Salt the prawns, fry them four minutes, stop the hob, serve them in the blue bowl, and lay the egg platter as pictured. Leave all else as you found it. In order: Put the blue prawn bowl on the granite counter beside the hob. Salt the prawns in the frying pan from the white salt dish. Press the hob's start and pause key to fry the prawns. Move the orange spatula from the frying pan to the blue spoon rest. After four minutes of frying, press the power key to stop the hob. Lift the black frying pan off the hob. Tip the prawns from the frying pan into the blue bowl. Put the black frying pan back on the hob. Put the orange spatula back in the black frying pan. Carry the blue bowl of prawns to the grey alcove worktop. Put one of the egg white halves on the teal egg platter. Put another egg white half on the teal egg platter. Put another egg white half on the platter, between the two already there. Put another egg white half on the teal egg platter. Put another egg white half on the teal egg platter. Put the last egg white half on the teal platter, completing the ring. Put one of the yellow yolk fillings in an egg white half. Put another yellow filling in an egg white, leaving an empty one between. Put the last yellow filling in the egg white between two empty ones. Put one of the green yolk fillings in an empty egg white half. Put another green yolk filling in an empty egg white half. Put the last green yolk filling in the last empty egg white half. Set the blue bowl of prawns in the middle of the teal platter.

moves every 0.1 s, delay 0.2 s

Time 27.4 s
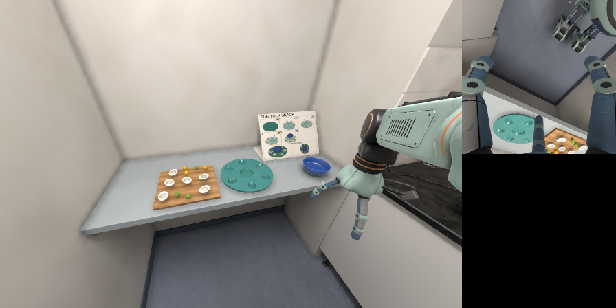C531 R582594326500600499404500471142t500418647i571541647m429541647e542515251 E483531

hold
R500498500
R500493500e501494499
R500487500e502486499
R500482500e502481499
R500478500e502480498
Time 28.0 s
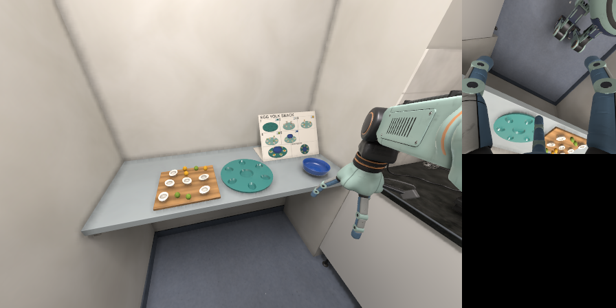C531 R582593326500600499404500471142t500418647i571541647m429541647e542516251 E483531

R500475500e501480498
R500477500e501480499
R500479501e501480499
R500480501e501480500
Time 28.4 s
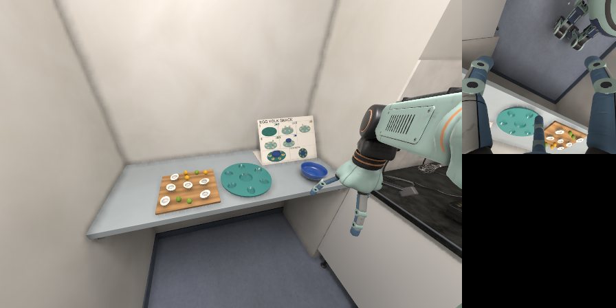C531 R582592327500600499404500471142t500418647i571541647m429541647e543516252 E483531

R500480501e501480499
R500479500e501480499
R500479500e500479499
R500479500e501479499
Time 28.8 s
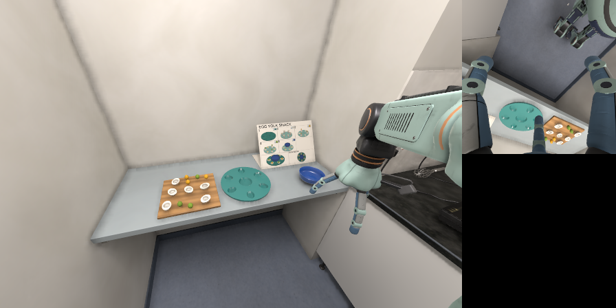C531 R582592328500600499404500471142t500418647i571541647m429541647e543516252 E483531

R500480501e501479500
R500479501501500500500e501478499
R500481501e501477499
R500480500e501476500
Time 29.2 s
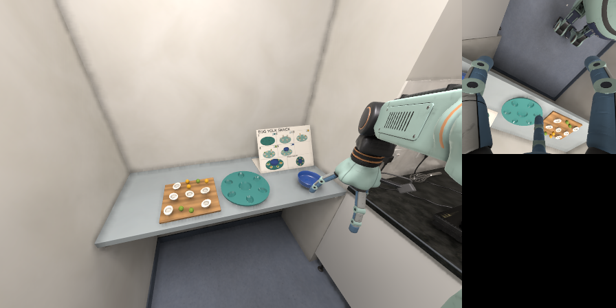C531 R581591329500600500404500471142t500418647i571541647m429541647e543516252 E483531

R500481500e502476501
R500485500e503476501
R500492499499500500500e502482502
R500498499
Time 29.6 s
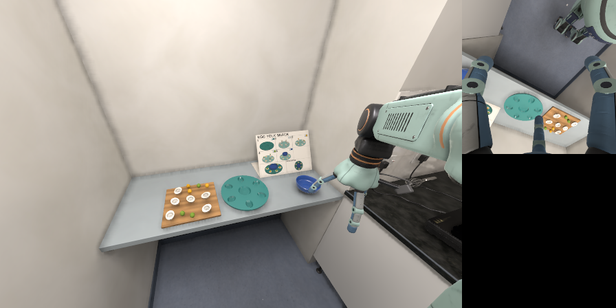C531 R581593329500600500404500471142t500418647i571541647m429541647e543515253 E483531

hold
hold
hold
hold
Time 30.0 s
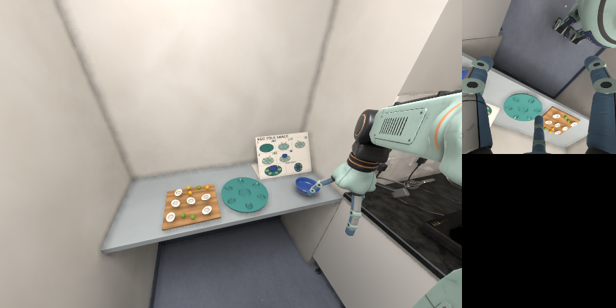C531 R581595329500600499404499471142t500418647i571541647m429541647e544514253 E483531

R486500510
R472499518
R463499523
R460499526
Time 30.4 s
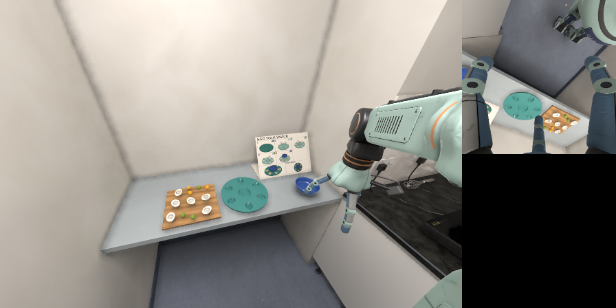C531 R577595332500600499404500471142t500418647i571541647m429541647e544514253 E483531

R458500528
R457500528
R457500528501499501500
R459500527
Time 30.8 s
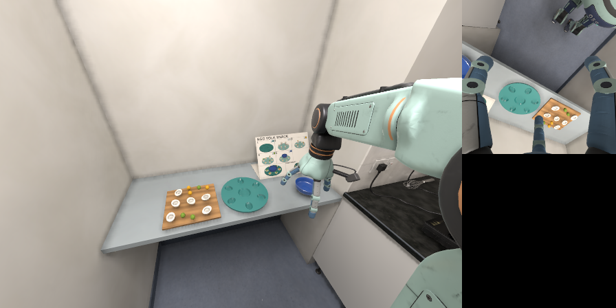C531 R560595343501600499404500471142t500418647i571541647m429541647e546514259 E483531

R465499523
R474499517
R486500509
R496500503
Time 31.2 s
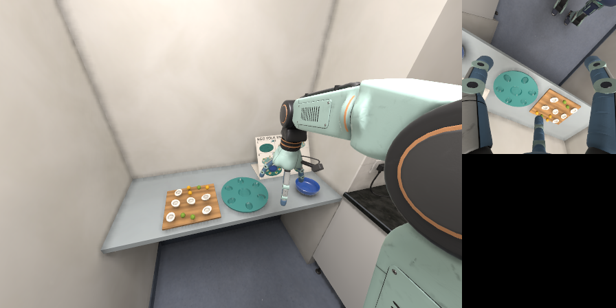C531 R543595354501600499405501470142t500418647i571541647m429541647e545516268 E483531

hold
hold
hold
B502497498
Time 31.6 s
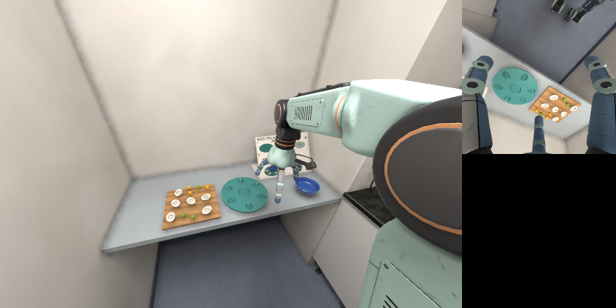C531 R541595356500600500405500470142t500418647i571541647m429541647e545516270 E483531

B506493494
B510487489
B514482486
B518478482
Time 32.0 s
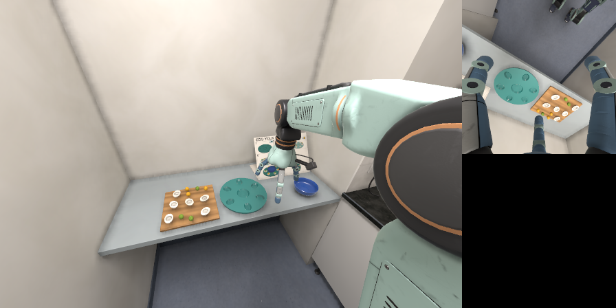C531 R541594356500600500405500470142t500418647i571541647m429541647e544516270 E483531

B521474479
B524470476
B526467473
B528466471
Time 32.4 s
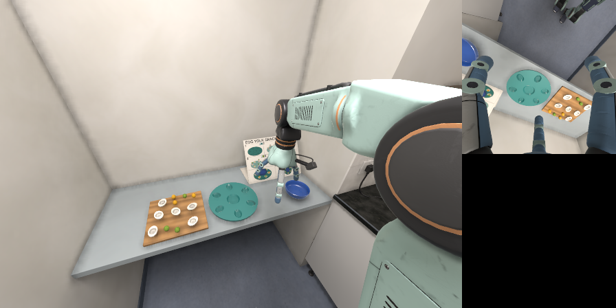C531 R541595356500600500405500470142t500418647i571541647m429541647e544516269 E483531

B529464470
B529463470
B529463470
B528464471
